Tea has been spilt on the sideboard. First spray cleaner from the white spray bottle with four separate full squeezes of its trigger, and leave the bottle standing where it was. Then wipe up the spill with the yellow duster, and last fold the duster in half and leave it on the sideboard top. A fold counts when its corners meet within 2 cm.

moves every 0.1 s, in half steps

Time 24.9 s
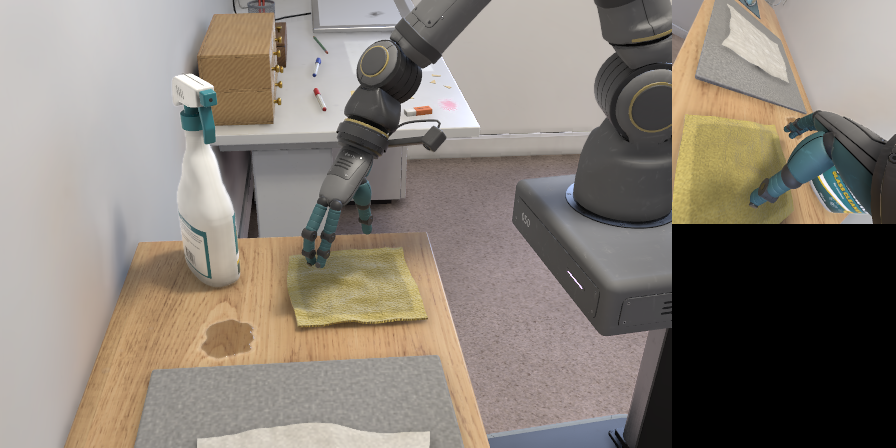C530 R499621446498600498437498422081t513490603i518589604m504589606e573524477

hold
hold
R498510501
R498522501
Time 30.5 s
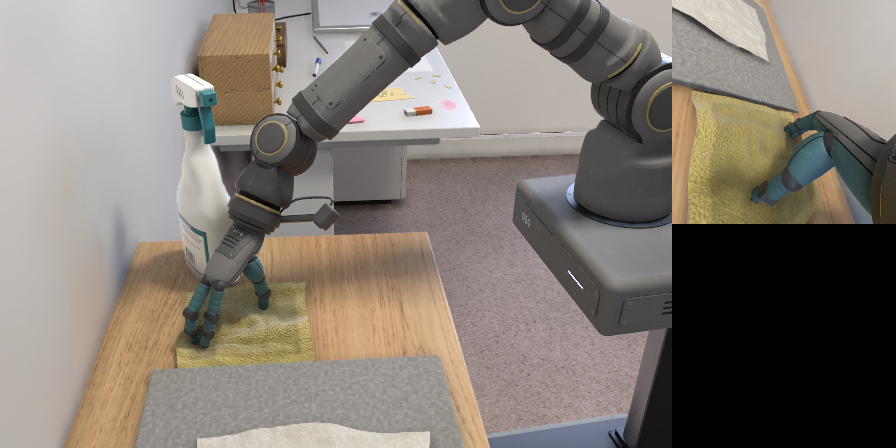C530 R466636427499600499433498426081t513493603i518589604m503590605e545546464

hold
hold
Rt498502500
Rm499498500
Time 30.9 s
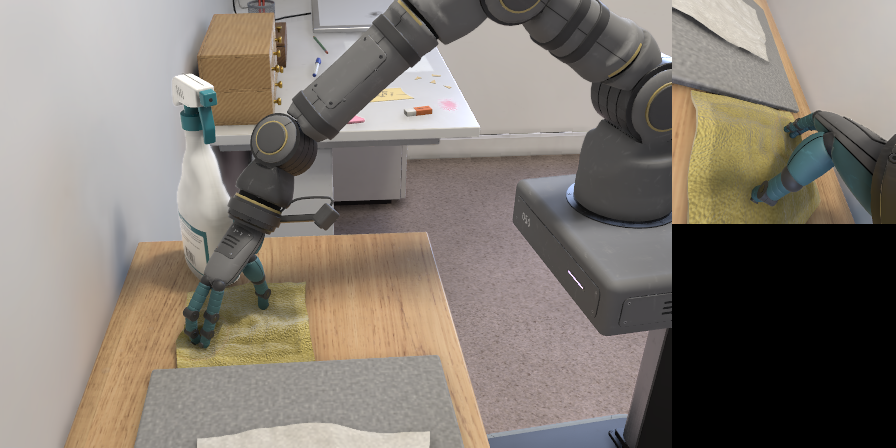C530 R466636427499600499433498426081t513493603i518589604m503590605e545546464

hold
Rt498501500
hold
hold
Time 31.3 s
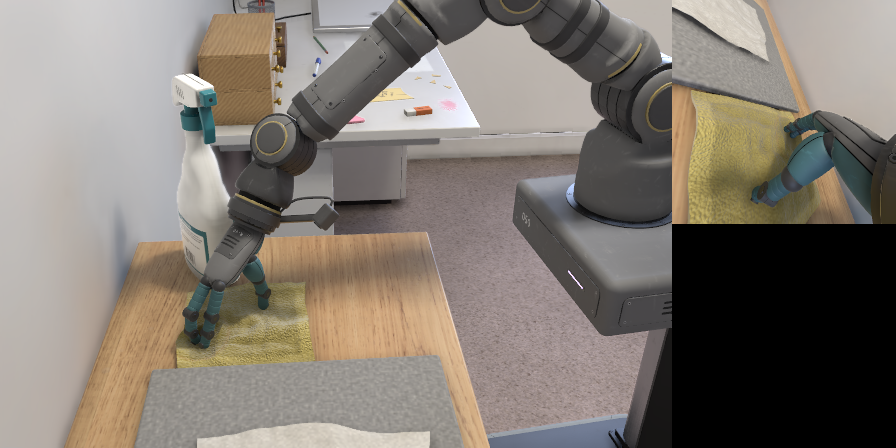C530 R466636427499600499433498426081t513493603i518589604m503590605e545546464

Rm500498501
hold
hold
Rm499497501
